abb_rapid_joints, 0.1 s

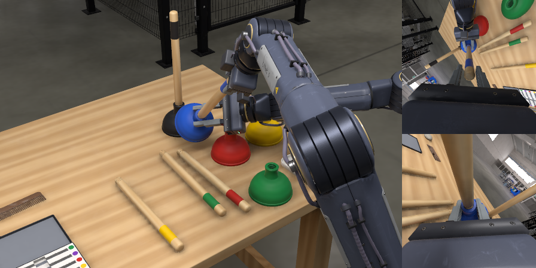R joints 29 71 66 79 47 -15 10, 743 -47 130, 82 53 -24, 53 -51 68, 31. L joints -16 21 21 79 -36 51 -100, 567 28 326, 64 -28 -72, -40 68 -62, 32. Torso joints 406. Camera -97 790 869, 59 -59 -56, -72 -69 -3
T_ROB_R: MoveAbsJ [29.0,70.9,66.1,79.3,47.1,-15.3,10.2], vmax, fine, tool0;
T_ROB_R: g_MoveTo 31.4;
T_ROB_L: MoveAbsJ [-16.1,20.6,20.8,78.9,-35.5,51.3,-99.7], vmax, fine, tool0;
T_ROB_L: g_MoveTo 32.0;
Set_torso [406.4];

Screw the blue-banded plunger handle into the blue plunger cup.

T_ROB_R: MoveAbsJ [29.0,70.8,66.1,79.3,47.2,-15.3,10.3], vmax, fine, tool0;
T_ROB_R: g_MoveTo 21.6;
T_ROB_L: MoveAbsJ [-19.5,20.3,15.9,78.7,-32.6,50.5,-71.0], vmax, fine, tool0;
